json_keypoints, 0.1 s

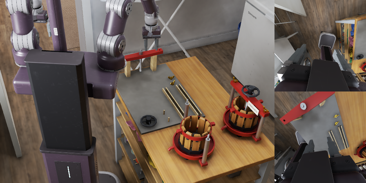R 437 -349 270, 0 -2 -100, 15 -99 2, 46. L 347 226 385, 0 0 -100, 0 -100 0, 94. Base. Camera -1302 -405 1408, 77 6 -64, 8 -100 1
{"right": {"points": [436.3, -347.2, 390.5, 431.7, -316.6, 269.9, 441.9, -382.1, 271.1]}, "left": {"points": [347.1, 225.7, 505.1, 346.9, 168.8, 385.1, 346.9, 282.8, 385.2]}, "base": [0.0, 0.0, 0.000]}

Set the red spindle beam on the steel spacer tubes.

{"right": {"points": [482.8, -321.2, 386.4, 475.1, -291.0, 265.9, 493.7, -354.6, 267.0]}, "left": {"points": [347.0, 225.8, 505.1, 346.9, 168.7, 385.2, 346.9, 282.7, 385.1]}}
